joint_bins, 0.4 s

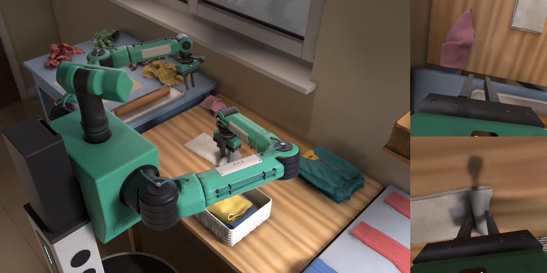R joints 89 19 -101 93 -91 79 -109, 576 -18 18, -1 0 -100, 4 -100 0, 30. L joints 93 45 -89 68 100 -88 -66, 721 359 136, 1 -18 -98, -100 -3 0, 26. Torso joints 508. Base. Camera -336 -861 1114, 54 57 -62, 73 -69 0

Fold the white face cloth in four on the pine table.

128 129 128 129 127 127 128 35 128 128 128 128 128 128 128 61 128 128 128 128
